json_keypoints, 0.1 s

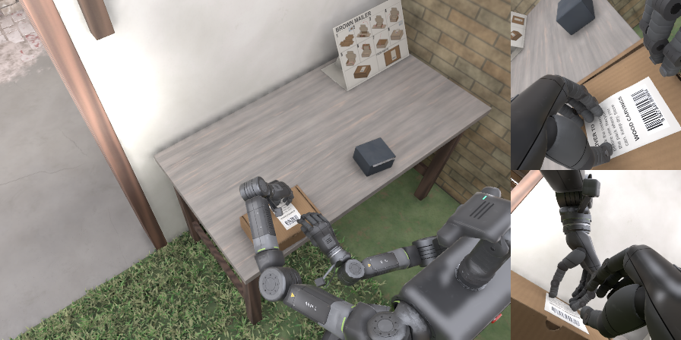R 464 93 902, 88 0 -47, 47 0 88, 20, tips 16 29 124, 21 64 125, 4 64 126, -13 65 121, -27 67 109. L 583 93 872, 1 -1 -100, -3 100 -1, 35, tips 14 -22 124, 21 -72 125, 4 -72 125, -12 -72 122, -28 -75 109. Base. Camera -1 580 2153, 49 -32 -81, -59 -81 -3
{"right": {"points": [358.2, 93.4, 957.6, 455.2, 92.9, 884.1, 473.7, 92.9, 919.3], "thumb": [15.6, 29.4, 124.3], "index": [21.4, 64.3, 125.4], "middle": [3.8, 64.0, 125.6], "ring": [-12.5, 65.0, 121.4], "little": [-27.5, 67.0, 109.3]}, "left": {"points": [580.9, 93.9, 991.6, 581.7, 120.2, 871.3, 583.6, 65.2, 871.9], "thumb": [14.2, -22.0, 124.1], "index": [21.0, -72.1, 125.3], "middle": [4.3, -72.0, 125.4], "ring": [-12.4, -72.4, 122.0], "little": [-27.9, -74.9, 109.5]}, "base": [0.0, 0.0, 0.000]}

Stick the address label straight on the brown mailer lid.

{"right": {"points": [359.2, 93.8, 957.4, 456.0, 93.3, 883.6, 474.7, 93.3, 919.1], "thumb": [15.4, 29.5, 124.3], "index": [21.3, 64.4, 125.4], "middle": [3.9, 64.1, 125.7], "ring": [-12.7, 64.5, 121.4]}, "left": {"points": [581.3, 95.5, 983.3, 581.2, 123.2, 863.2, 583.0, 66.9, 863.4], "thumb": [12.2, -21.0, 125.0], "index": [21.0, -71.6, 125.3], "middle": [4.6, -72.9, 126.4], "little": [-27.8, -74.7, 109.5]}, "base": [0.2, 0.0, 0.000]}
